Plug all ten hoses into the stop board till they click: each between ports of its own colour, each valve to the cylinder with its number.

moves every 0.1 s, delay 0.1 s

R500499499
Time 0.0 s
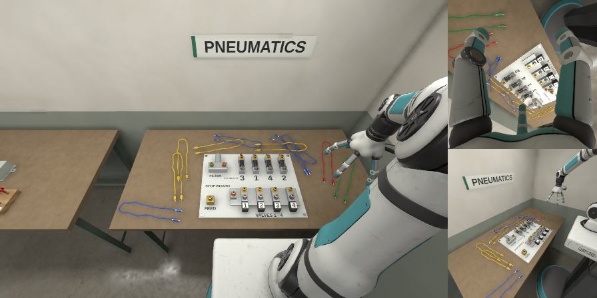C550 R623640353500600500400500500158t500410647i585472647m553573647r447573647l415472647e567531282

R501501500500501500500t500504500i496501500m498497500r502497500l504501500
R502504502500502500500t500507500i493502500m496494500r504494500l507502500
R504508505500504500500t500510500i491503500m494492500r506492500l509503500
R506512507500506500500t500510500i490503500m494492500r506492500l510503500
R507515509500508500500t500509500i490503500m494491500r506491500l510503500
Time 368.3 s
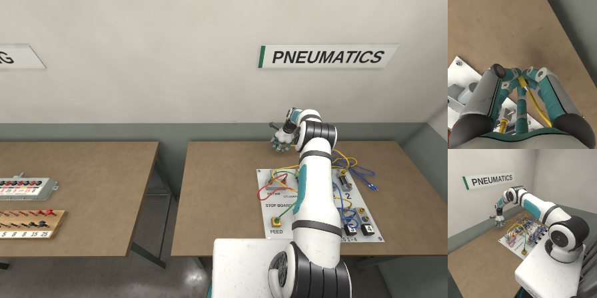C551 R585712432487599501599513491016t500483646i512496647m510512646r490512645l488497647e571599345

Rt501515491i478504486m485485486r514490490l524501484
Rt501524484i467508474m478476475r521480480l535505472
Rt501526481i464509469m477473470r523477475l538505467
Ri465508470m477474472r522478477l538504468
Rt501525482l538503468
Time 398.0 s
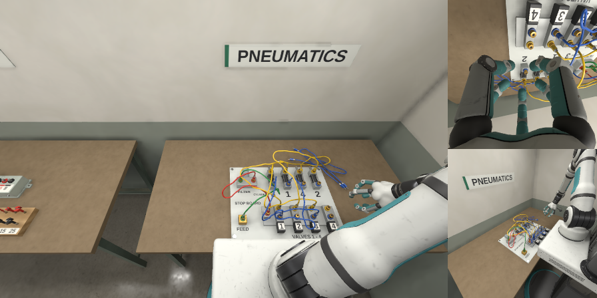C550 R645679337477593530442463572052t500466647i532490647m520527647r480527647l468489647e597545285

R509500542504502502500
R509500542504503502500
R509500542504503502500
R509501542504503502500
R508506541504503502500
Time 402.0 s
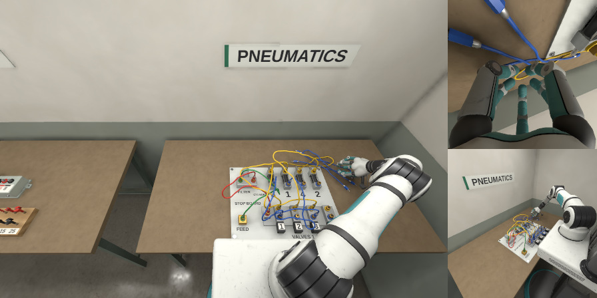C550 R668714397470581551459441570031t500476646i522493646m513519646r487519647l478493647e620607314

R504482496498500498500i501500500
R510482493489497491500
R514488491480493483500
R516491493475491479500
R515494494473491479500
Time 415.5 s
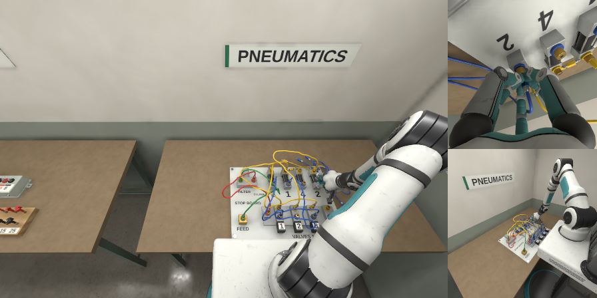C550 R630710372492587548485451586007t500493641i510498644m511510643r490509643l491498644e602564312

R500500499t500520484i465510467m477473470r523473469l536510465
R500499499t500507495i486504491m491489492r509489492l514504491
Rt500500499i500501500m499500500r501500500l500501500
Rt500500499i501500500m500501500r500501500l499500500
Rt500500499
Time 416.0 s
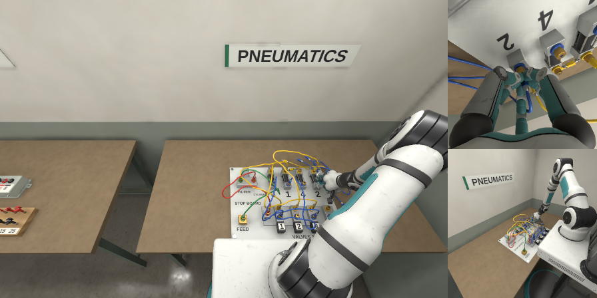C550 R630710372492588548484452586010t500492642i510497644m511511644r489510644l490498645e602564311

Rt500500499i500500499m500500499r501500499l500500499
Ri501500499m500500499r500500499l500500499
hold
R499499499
R498497500497500500500r501499499
R498495501494500499500r502498499
R498493502493499498500
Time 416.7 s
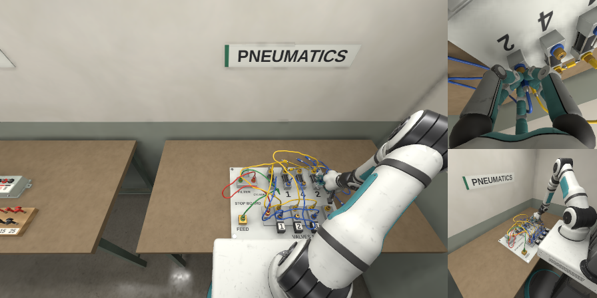C550 R629710372492589546485454587014t500490641i513497644m513513644r487512644l488498645e601564311

R498494501493500498500
R499496500495500499500m499499500
Rr502498499
hold
Rt500492506i503498503m500504503r499506503l499498502
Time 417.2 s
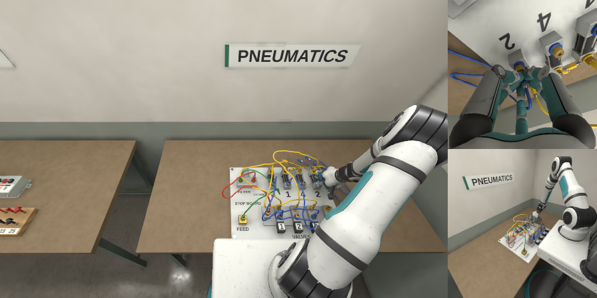C550 R629708372494593537483463591013t500490641i513497644m512512644r488511644l488497645e598562312

Rt500495506i500499503m501506503l502499502
Rt500497504i499499502l502500501
Rt500503501i496501500l504501500
Rt500505500i495501500m500501500l501500500
Rt500505500i495501500
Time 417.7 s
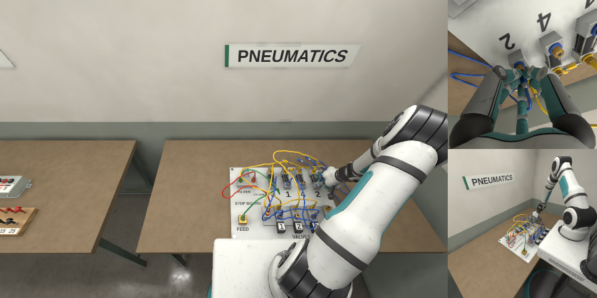C550 R629708372494593537483463591022t500486647i513496647m513518647r487516646l488496647e598562312

Rt500506500i499500500
Rt500506499i500500499
Rt500503499i497501499m499499500r501499500l503500499
Rt500518488i475507484m486481487r514481487l524507484
Rt500515490i478506487m488483489r512484489l521506487
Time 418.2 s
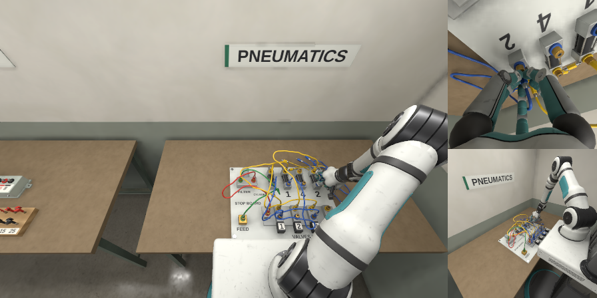C550 R629708372494593537483463591020t500490648i512497647m513518647r487517647l488497647e598562312

Rt500515490i479505486r511486489l521505486
Ri478505486m490486490r512486490l521505486
Rt500515491i477506485r512485489l522505485
Rt500516490i476506484m489485489r513484488l523506484
Rt500517489i475506482m488484488r513484487l524506483
Rt500518488i474506481m487483487r514483486l525506482
hold
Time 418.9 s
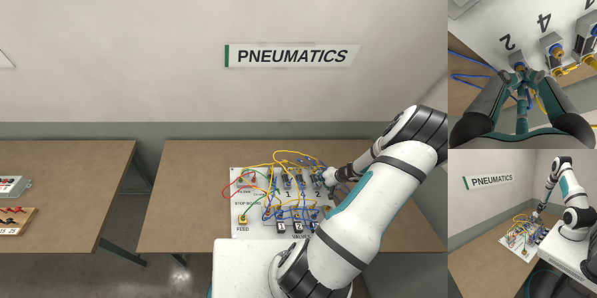C550 R629708372494593536483463591011t500492646i510499647m510513645r489513645l490498646e598562312

Rt500511492i482504487m491487491r511487490l518504487
Rt500498498i497499496m497496498r504496498l503499496
Rt500489500i508495500m502503502r499503501l492496500
R499498500t500488500i510495500m502504502r499504501l490496500
Rt500491501i510496501m502505502r499505502l490496501
Rt500496501i506498501m501503501r499505502l495498501
Ri502500500m500501500
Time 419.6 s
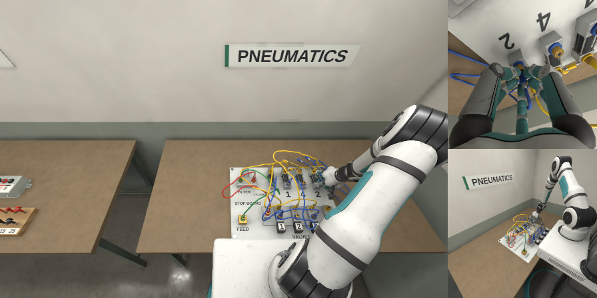C550 R629708372494593537483463591024t500480646i519494646m512516647r488515646l481494646e598562312

hold
R500499500r500502500
R499499501i499500500
R499499502
R499499502
hold
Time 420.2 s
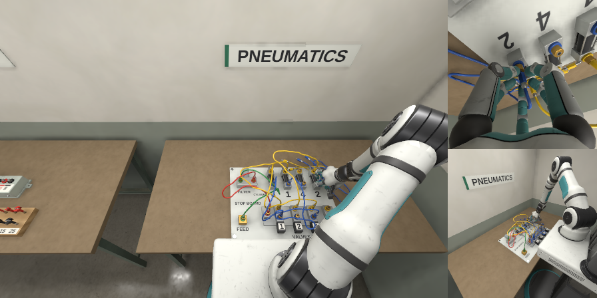C550 R629708373494593537483463591026t500479647i519494646m512517646r488517647l480493647e598562312

Rr500501500
Rt500502500i499500500m500499500r501499500l501501500
Rt500506500i496501500m498496500r503496500l505502500
hold
Rt500506500i496502500m497496500r503496500l505502500
R499499499t500501499i496502500m497496500r503495500l505502500
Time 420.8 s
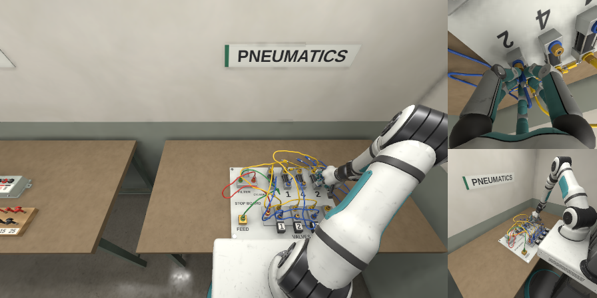C550 R629708374494593537483463591019t500483647i517494646m511514647r489515647l483495647e598562313

Rt500500499i496502500m497496500r503495500l505502500
Ri495501500m497496500r504495500l505502500
Rt500501499i499500500m499499499r502498499l502500499
Rt500517491i479507486m486482485r514481484l522507485
Rt500531478i462512464m476468464r525467462l539513463
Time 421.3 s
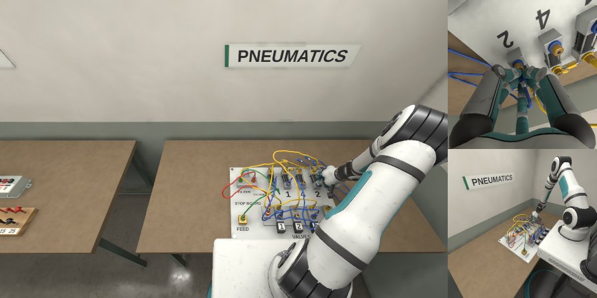C550 R629708374494593537483463591014t500483647i513495648m509511648r491511648l487496648e598562313

Rt500538467i455515446m471461446r529461444l546516445
hold
Rt500535469i456514449m472463448r528462446l545514447
hold
Rr529462446
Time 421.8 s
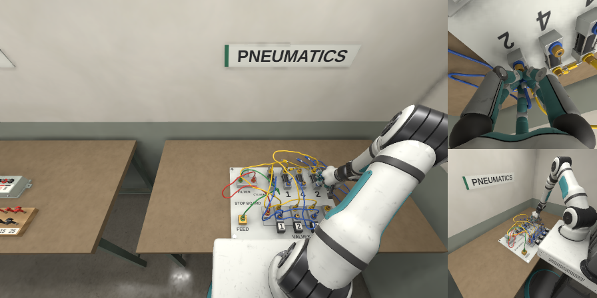C550 R629708373494593536483463591007t500488645i511497645m508509646r492508646l489496646e598562313

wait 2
R498498500503500499500
R498498499505500499500
R498498499505500499500
R498499500504500499500
R499502501503500499500
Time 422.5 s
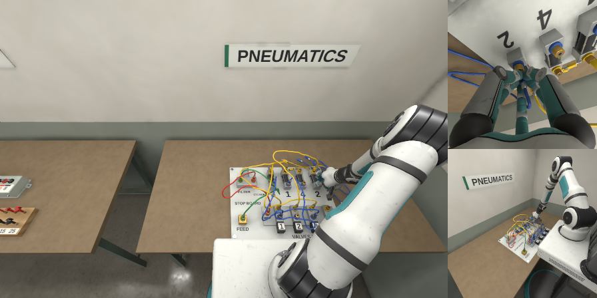C550 R629708373496591541483459589007t500488645i511497645m508509646r492508646l489496646e598562312

R499506501
R499509502
R499512503
R498513504
R498512504
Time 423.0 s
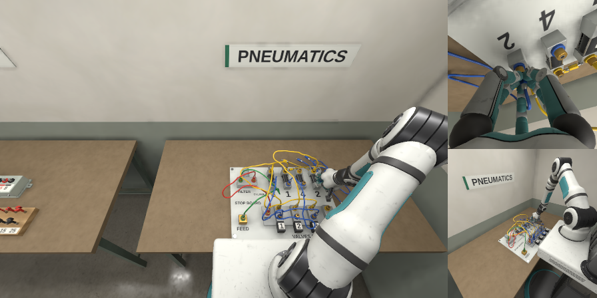C550 R629710374497590543482457589007t500490644i511498644m508509646r491508646l489497645e599563314

R498513504
R498514505
hold
Rt500532472i457512452l544513449
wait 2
R498507504
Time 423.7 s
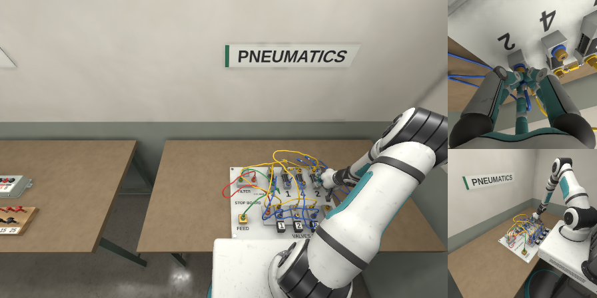C550 R630710374497590543482457588007t500490643i510499644m508510646r491508646l490497645e600564315

R499501502
R499498501
R499496501
hold
R499496501
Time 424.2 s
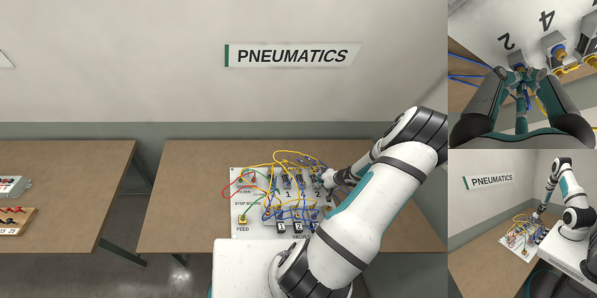C550 R629710373496591542482458589007t500490644i510498644m508509646r491507646l490496645e599563312

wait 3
R499497501t500530475i460512457m473464454r529466452l542514455
Rt500517488i473507479m482476477r520478476l527509478
Rt500498500i499499498m498498496r504500496l502501497
R499498501t500487503i512495502m506509501r496511500l488496501
Rt500486503i513494502m507511500r495513500l487496501
R499498500t500486503i514494503m507511501r495513501l487496502
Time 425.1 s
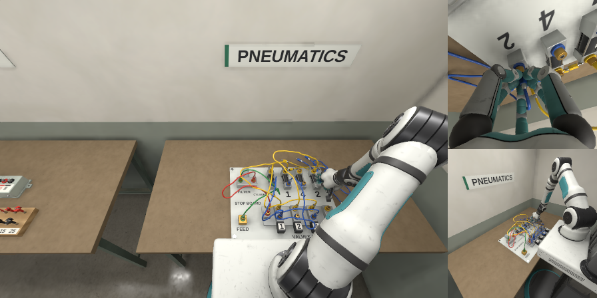C550 R629710373496590543482457589017t500483645i515496645m510513645r489512645l485495645e599563312

Rt500495501i506498501m503505501r496511501l494498501
R500497499r497509501
R500490496t500498500i502499500m502503501r495510501l497499500
R500482491t500494499i506498500m504505500r493511500l494498500
R501472483t500493500m504506500r493511500l493498500
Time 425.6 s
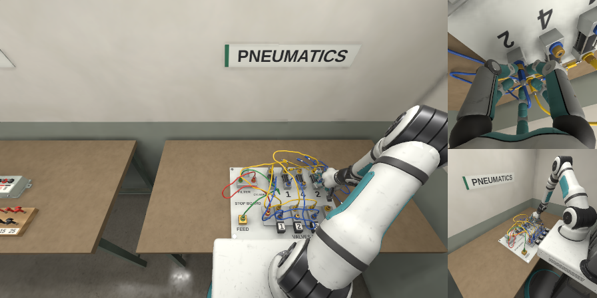C550 R629707372496590543482457589040t500473647i525492647m516521647r483525646l475492647e598561311

R502466478
R503464474498500500500t500498500i503499500r498503500
R504465473495500500500r501496500l499500500
R503464477494500500500i501500500r503493500
R503464481495500500500
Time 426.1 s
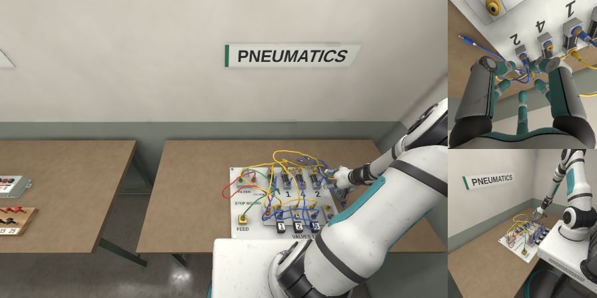C550 R631689360497592539482461590053t500467647i531490647m519526647r478532646l469490647e592548299

R502471486496500500500
R501481491
R500491496
hold
R500499500
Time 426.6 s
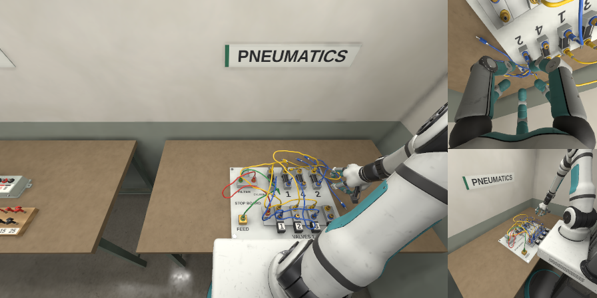C550 R632678355497594535483465592050t500467647i531490647m519526647r480527646l469490647e585540291

hold
hold
hold
R500500499
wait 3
R501496510t500503500i497501500m498497500r502498500l503501500
R503493522t500507500i493502500m496494500r504495500l507502500
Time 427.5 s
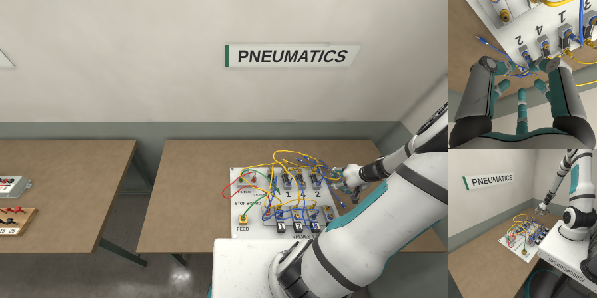C550 R632678355497594535483465592050t500467647i531490647m519526647r480527646l469490647e585540291

R505489538t500510500i490503500m494491500r505493500l510503500
R505485550499501500500t500511500i489504500m493491500r506491500l511503500
R501485556498508503500t500505500i495502500m496495500r506492501l505502500
R497488556497516507500t500505500i495502500m497496500r503496500l505502500
R492491552496523509500t500501500i499500500m499499500l501500500
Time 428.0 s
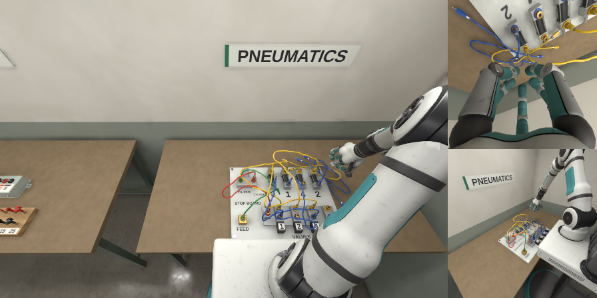C550 R634671380496594533492467594026t500479647i520494647m512517647r487517647l480493647e585544300

R487494547496527509500t500507497i490503495m494492495r505494495l510503495
R483497543495529510500t500501500i498500500m499499500r501499500l502500500
R480499540494531510500t500504498i493502497m496494497r504495498l507502497
R478501539494533510500t500508496i489504494m493490493r507490494l511504494
R476503538494534510500t500499501i502499501m502502501r499501501l498500501
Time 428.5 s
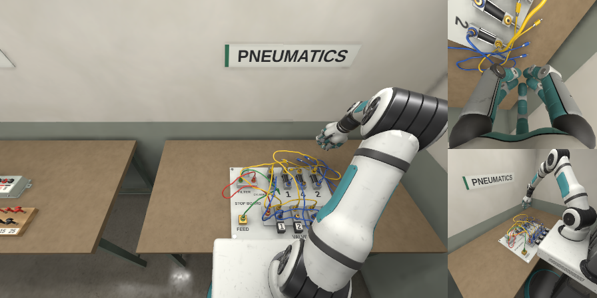C550 R625670405494597524547481586015t500484645i514495645m508512645r491513645l486495645e584554315

R475505536493535509500t500496502
R473507533493537509500l493498504
R469516521492539509500
R467526507492540508500t500498501i503499501m502503501r498502501l497499501
R471537490491541507500t500494500i506499500m503505500r497504500l494498500
